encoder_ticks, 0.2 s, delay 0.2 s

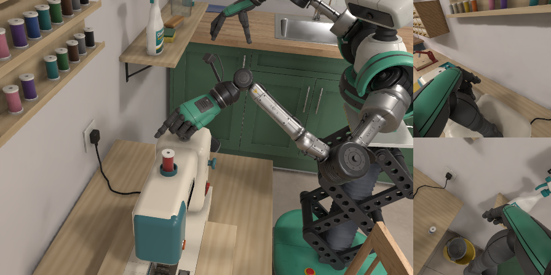R joints 122 17 -85 86 -100 91 -112, 521 26 1207, 0 0 -100, 100 0 0, 96, tips 15 -12 123, 21 106 124, 4 106 125, -13 107 122, -28 104 102. L joints 49 54 -18 99 24 -81 80, 625 432 1087, 53 -11 -84, -49 -85 -20, 74, tips 18 16 122, 15 -102 125, 6 -44 74, -10 -40 66, -21 -40 59. Torso joints 261. Camera 445 1281 1644, 9 -83 -55, -99 -15 6
3440,2247,1086,3024,905,3087,770,96,15,-12,123,21,106,124,4,106,125,-13,107,122,-28,104,102,2600,2660,1840,3172,2319,1126,2957,74,18,16,122,15,-102,125,6,-44,74,-10,-40,66,-21,-40,59,261

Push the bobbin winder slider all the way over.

3440,2247,1087,3026,906,3088,771,96,15,-12,123,21,106,124,4,106,125,-13,107,122,-28,104,102,2605,2685,1869,3224,2350,1073,2949,64,10,6,125,15,-106,123,6,-44,74,-10,-40,66,-21,-40,59,261
